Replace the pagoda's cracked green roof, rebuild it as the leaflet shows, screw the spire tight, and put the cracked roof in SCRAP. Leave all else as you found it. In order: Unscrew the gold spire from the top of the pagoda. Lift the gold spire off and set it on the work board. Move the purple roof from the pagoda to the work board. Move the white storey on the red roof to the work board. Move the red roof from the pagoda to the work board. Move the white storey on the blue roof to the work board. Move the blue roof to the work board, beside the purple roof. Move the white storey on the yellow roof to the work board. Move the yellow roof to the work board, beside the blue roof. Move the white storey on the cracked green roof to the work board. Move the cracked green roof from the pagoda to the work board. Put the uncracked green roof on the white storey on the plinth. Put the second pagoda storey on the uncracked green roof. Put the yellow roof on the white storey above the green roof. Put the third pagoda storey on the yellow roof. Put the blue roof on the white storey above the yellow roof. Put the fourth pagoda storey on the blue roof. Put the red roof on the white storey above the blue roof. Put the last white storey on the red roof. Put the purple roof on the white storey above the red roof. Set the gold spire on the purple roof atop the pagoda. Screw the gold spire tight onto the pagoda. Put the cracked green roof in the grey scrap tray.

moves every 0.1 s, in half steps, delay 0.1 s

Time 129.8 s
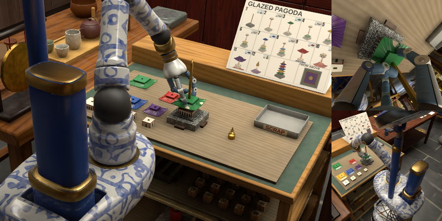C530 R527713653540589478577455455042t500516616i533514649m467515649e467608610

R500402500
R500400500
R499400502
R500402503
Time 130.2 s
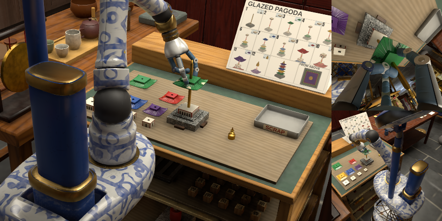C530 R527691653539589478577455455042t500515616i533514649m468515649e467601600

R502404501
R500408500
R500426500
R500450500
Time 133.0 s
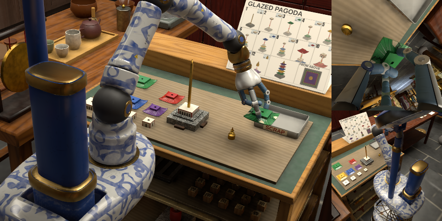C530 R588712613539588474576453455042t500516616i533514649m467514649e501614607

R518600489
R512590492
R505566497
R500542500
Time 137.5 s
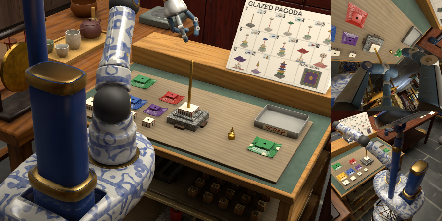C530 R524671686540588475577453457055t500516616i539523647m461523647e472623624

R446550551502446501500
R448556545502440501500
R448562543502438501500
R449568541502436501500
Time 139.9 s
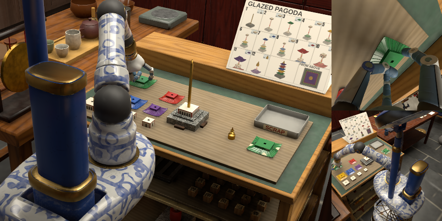C530 R482736721523589539545454577055t500516616i539523647m461523647e462634631

hold
hold
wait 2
Ri489494500m511493500
hold
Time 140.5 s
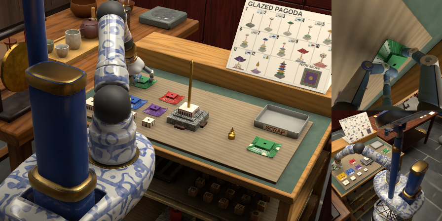C530 R482737721523589539545454577055t500516616i539523647m461523647e462634631

Ri490494500m511494500
Ri490494500m511494499
R500502500i489493499m512494498
hold
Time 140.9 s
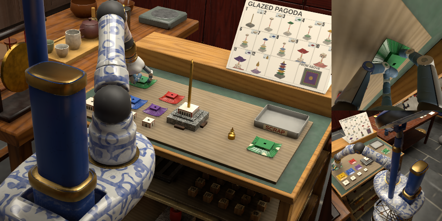C530 R482737721523589540545454577045t500516616i534519648m467518648e462634631

hold
Ri489495498m512496498
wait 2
R498484499
R500462497499502502500
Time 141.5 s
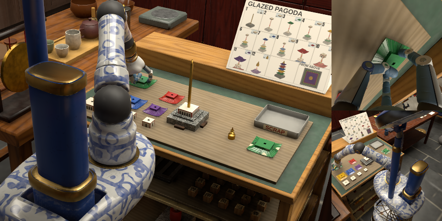C530 R482736722523589539545454577043t500516616i533516648m468516648e462633630

R505434494499504502500
R510418485500510500500
R516422472500528500500
R521430463498546499500
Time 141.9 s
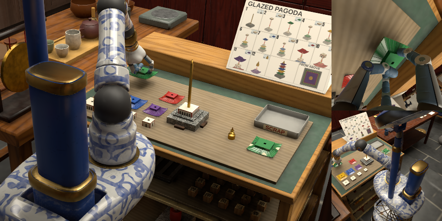C530 R484722719525589538550454573042t500516616i533515648m468515648e463626626

R526432457498552499500
R529430454500554500500
R530430452500554500500e488474477
R530430452498554499500e493480481
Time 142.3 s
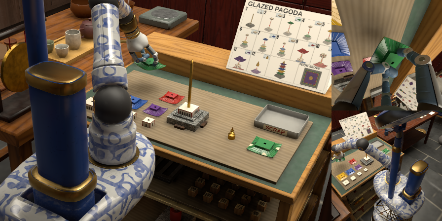C530 R490707709537589526575455549042t500516616i533514648m468515648e458619620

R530428452498554499500e495484485
R532428453498554499500
R532428453500554497500
R533430452500554497500
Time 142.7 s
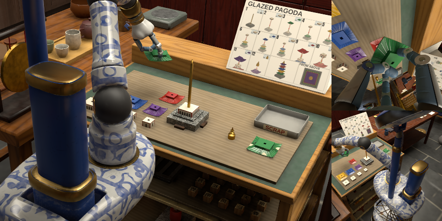C530 R497692698544589509588455516042t500516616i533514648m468515648e457614616

R533430452498554499500
R532434453498556499500
R529444457498556499500
R528454458498552499500
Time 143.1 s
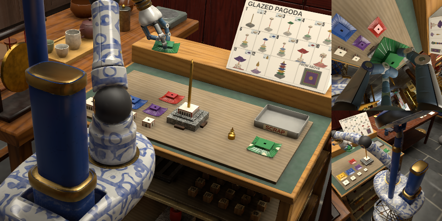C530 R504678688544589491587455480042t500516616i533514648m468515648e458613614

R533460452498544499500
R536466442497534500500
R545474425498518499500
R551482415498506499500
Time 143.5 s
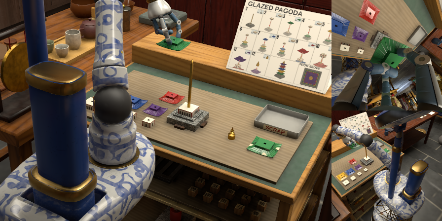C530 R514669674539589478577455456042t500516616i533514648m468515648e462609610

R551496409
R550508414
R540510432
R527508452
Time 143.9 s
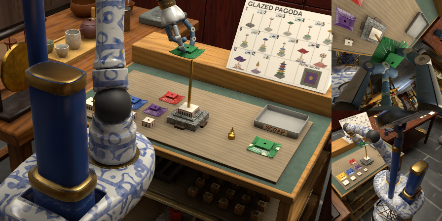C530 R525670656539589478577455455042t500516616i533514648m468515648e465600598

R514504475
hold
hold
hold
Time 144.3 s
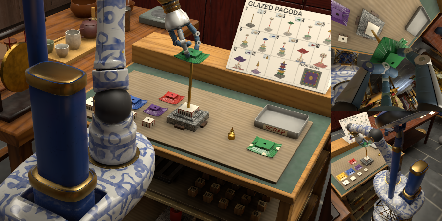C530 R526671653539589477577455455042t500516616i533514648m468515648e466599596

R503508500
R503518500498502499500
R503520500
R500520500
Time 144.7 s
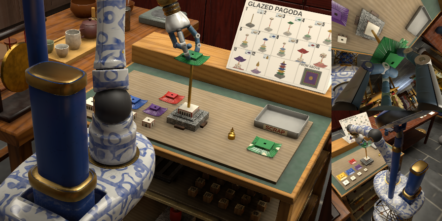C530 R527674653540589476576454455042t500516616i533514648m468515648e465599597

R500520500
R500520500
R500520500
R498516499
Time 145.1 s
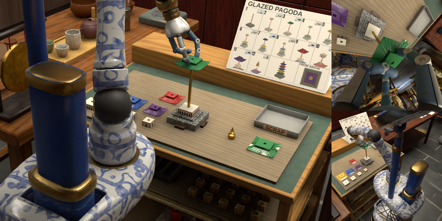C530 R527678653540589476576454455042t500516616i533514648m468515648e465600598

R500510500
R500502500
hold
hold
R500516500
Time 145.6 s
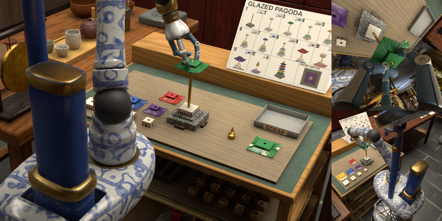C530 R527680653540589476576454455042t500516616i533514648m468515648e465601599

R500536500
R500558500
R498574499
R500582500
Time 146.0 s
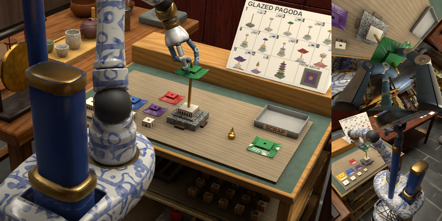C530 R527688653540589476576454455042t500516616i533514648m468515648e465602602

R500584500
R498584499
R498580499
R498570499
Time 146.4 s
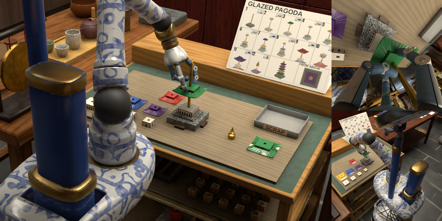C530 R527707653540589476576454455042t500516616i533514648m468515648e464608610

R500558500
R500540500
R500524500
R498510499
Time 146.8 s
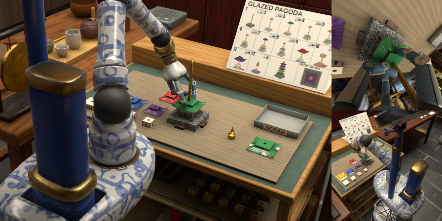C530 R527720653540589476576454455042t500515616i533514648m468515648e464614617

hold
hold
Ri508504500m492504500
Ri512507500m488507500
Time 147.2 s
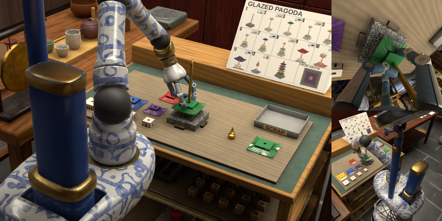C530 R527722653540589476576454455042t500516616i533515648m468515648e464615617

R500500500i512507500m488507500
Ri508506499m493505499
Ri499502499m500502499
Ri495501499m504501499
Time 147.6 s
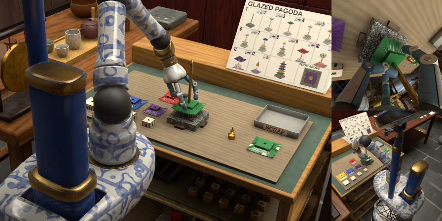C530 R527722653540589476576454455060t500516616i545522648m457521648e464615617

Ri495500499
Rm503500499
Ri498500499m501500499
hold
hold
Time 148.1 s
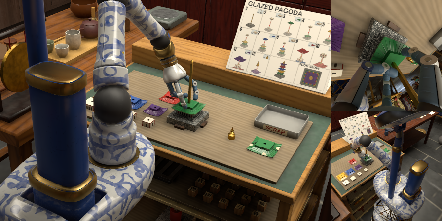C530 R527722653540589476576454455054t500515616i539522647m461522647e464615617

hold
R493482505
R482464511
R457462526
R431470541
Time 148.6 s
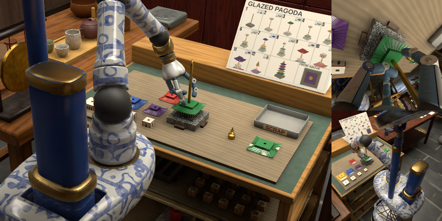C530 R525718654540589476576454455054t500516616i539522647m461522647e463613615

R416482547
R410492544
R404502536
R400510528500498500500
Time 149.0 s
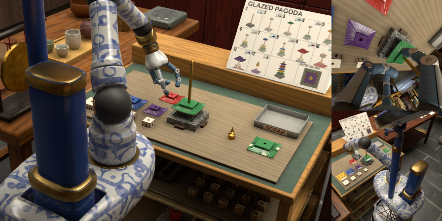C530 R505714664540589476576454455054t500516616i539522647m461522647e453614615

R399516519
R400520515
R400520515
R400522515
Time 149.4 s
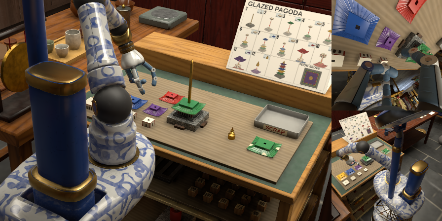C530 R482717668540589477577454456054t500516616i539522647m461522647e443618615

R398522515502498501500
R399520514
R399520514
R400520515
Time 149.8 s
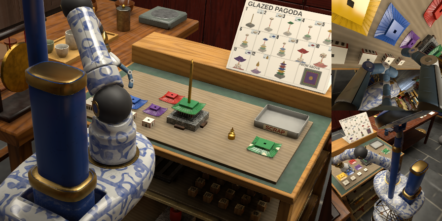C530 R462721670540589478577454456054t500515616i539522647m461522647e436622615

R402520516
R405520513502498501500
R424516512
R449510507
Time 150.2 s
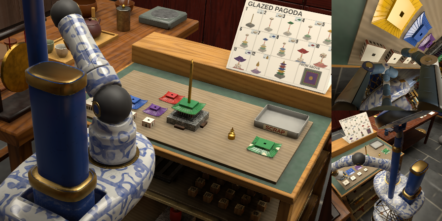C530 R440726673540589478578454457054t500516616i539522647m461522647e427631617

R473506504
hold
R501500498499500502500
R503500500
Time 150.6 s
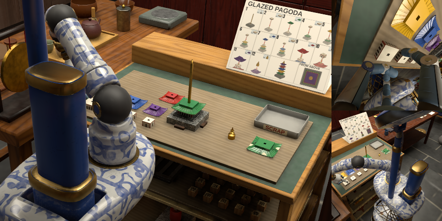C530 R433727674540589478578454457054t500516616i539522647m461522647e425634617

hold
R500502500
R500510500
R502522501
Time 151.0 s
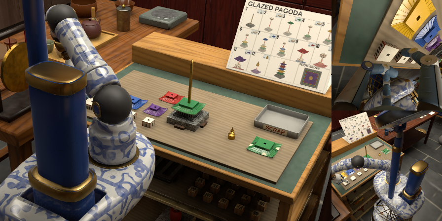C530 R433728674540589478578455457054t500516616i539522647m461522647e425634617

R502536501
R500542500
R500538500
R500526500
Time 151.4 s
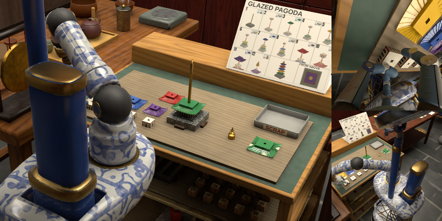C530 R433736674540589478578454457054t500516616i539522647m461522647e424639620

R500514500
hold
hold
hold
Ri490494501m510495501
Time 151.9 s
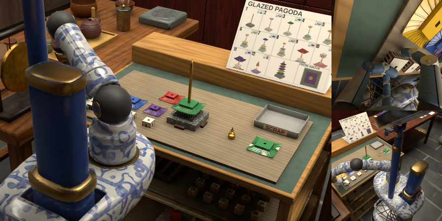C530 R433739674540589478578455457054t500516616i539522647m461522647e424640620

hold
Ri490494500m511494500
Ri489494499m511494499
Ri488494498m513493498
Ri488495498m512495498
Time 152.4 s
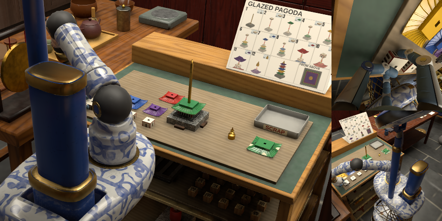C530 R433738674540589478578454457042t500516616i531516648m468517648e424640620

Ri488496498
hold
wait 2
R500482500
R501458498
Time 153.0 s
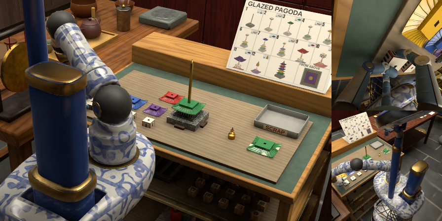C530 R433738674540589478578454457042t500516616i531516648m468517648e424640620

R514432496
R529412493
R550412487500502500500
R567420483
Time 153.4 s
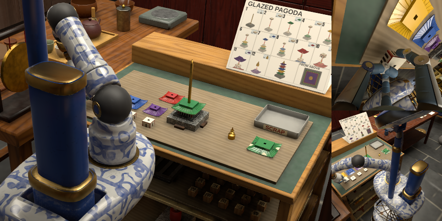C530 R438722673539589478578455457041t500516616i531514648m468515648e428627615

R575426480
R577426481
R578424482
R577424481
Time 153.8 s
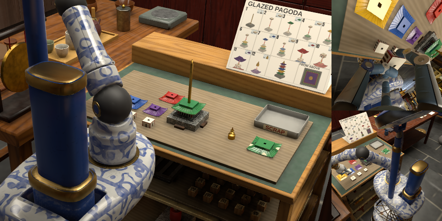C530 R452708670539590479578456456041t500516616i531514648m468515648e435617610

R578426480
R577426481498502499500
R575426483
R577426481
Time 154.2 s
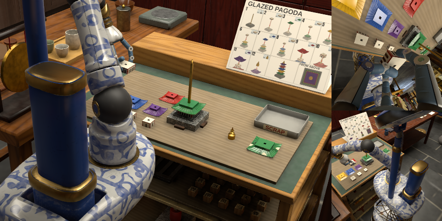C530 R471689665539590478578456455041t500515616i531514648m468515648e446605602

R579428481
R581432479
R586442479
R592454478498502499500
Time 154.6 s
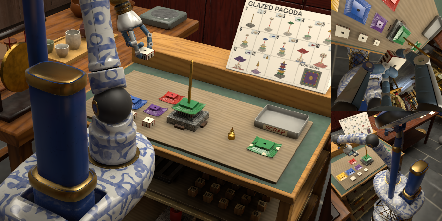C530 R487676662539590478578455455041t500516616i531514648m468515648e453601597

R599470476
R601484473
R601500473
R596510477
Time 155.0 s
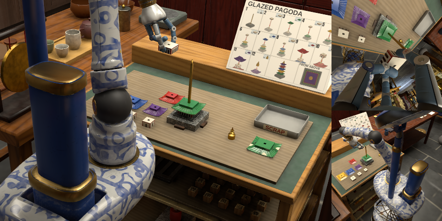C530 R508669657539589477577455455041t500516616i531514648m468515648e460599595

R578512482
R553508487
R525502492
R507500498
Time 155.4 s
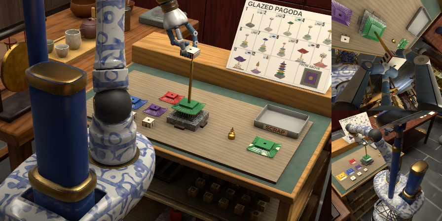C530 R526671653539589477577455455041t500516616i531514648m468515648e465599597

hold
hold
R500510497500498497500
R500522497498498496500
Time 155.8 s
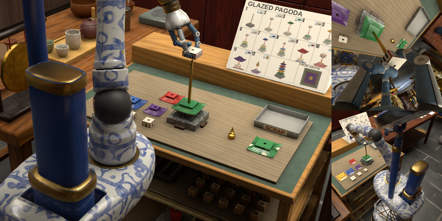C530 R527671653539589477577455455041t500515616i531514648m468515648e465599597

R500524500
R500524500
R501524498
R501522498500498500500
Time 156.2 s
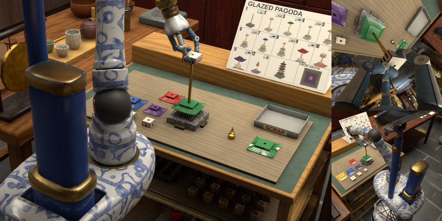C530 R527677653541588477576453456041t500516616i531514648m468515648e465600598

R500522500
R498518499
R498510499
hold
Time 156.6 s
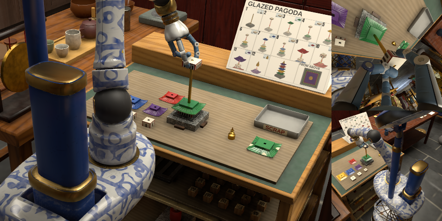C530 R527681653541588477577453457041t500516616i531514648m468515648e465601599

R500500500
hold
R500502500
R500518500
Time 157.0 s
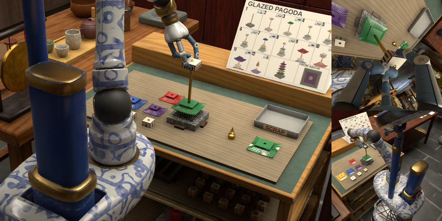C530 R527682653541588477577453457041t500516616i531514648m468515648e464601599

R500540500
R500566500
R498584499
R498592499
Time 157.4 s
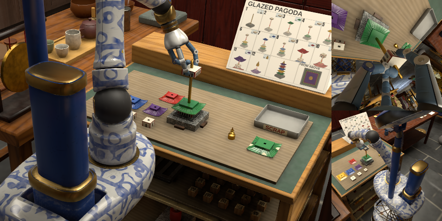C530 R527693653541588477577453457041t500516616i531514649m468515648e464604605

R498592499
R498584499
R498572499
R498552499
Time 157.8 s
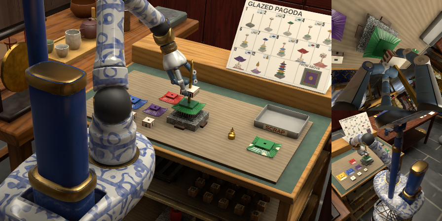C530 R527711653541588477577453457041t500516616i531514649m468515648e463610612

R498532499
R498514499
hold
hold
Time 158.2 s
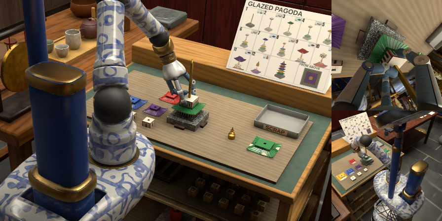C530 R527719653541588477577453457041t500516616i532514649m469515648e463613616

Ri508504500m492504500
Ri512507500m488507500
Ri512507500m488507500
Ri507505499m493505499
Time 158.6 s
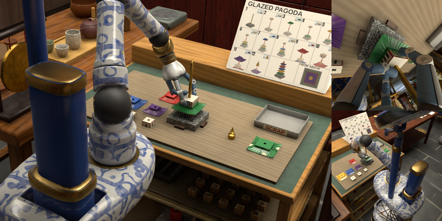C530 R527719653541588477577453457055t500516616i541520649m460520648e463613615

Ri499501499m501501499
Ri496499499m504499499
Ri496498500m504498500
Ri497499500
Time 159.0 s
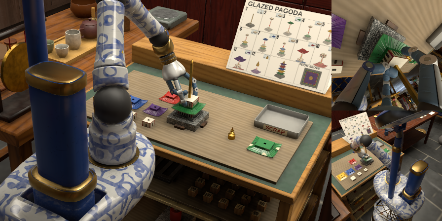C530 R527719653541588477577453457053t500516616i539520648m461520647e463613615

hold
hold
R493480505m501500500
R481462513i499501499m501501499
R453462528
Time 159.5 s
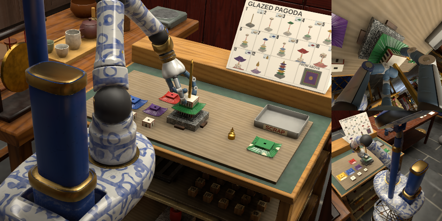C530 R525716653541588477577453457052t500516616i538520648m462520648e463612615

R427470546m500501499
R411484553
R408496553500496500500i500501500
R423504542500476500500m500501500
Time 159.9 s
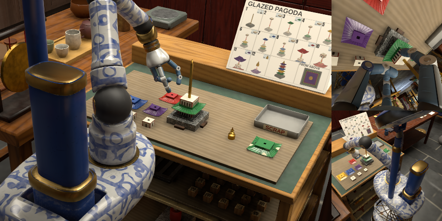C530 R506711664542588478577453458051t500516616i537521647m463521647e455613614

R434510531499452502500
R435516527499440502500
R429520528499438502500
R426522532502436501500
